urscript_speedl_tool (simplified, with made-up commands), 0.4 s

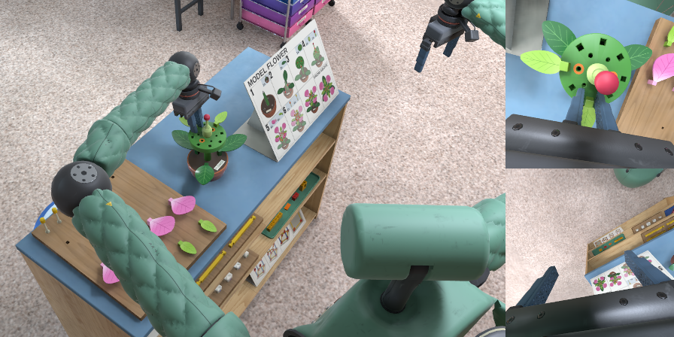R 536 864 1118, 0 100 0, -80 0 -60, 110. L -108 1122 1083, 15 98 -9, -53 0 -85, 19. Camera 1293, 4 77 64, 100 -5 0

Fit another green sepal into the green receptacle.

right: speedl(in_tool([0.000, 0.001, -0.001, 0.00, 0.00, 0.00]), a=5)
right: rq_move(0)
left: speedl(in_tool([0.010, 0.002, -0.059, 0.00, 0.00, 0.00]), a=5)
left: rq_move(212)
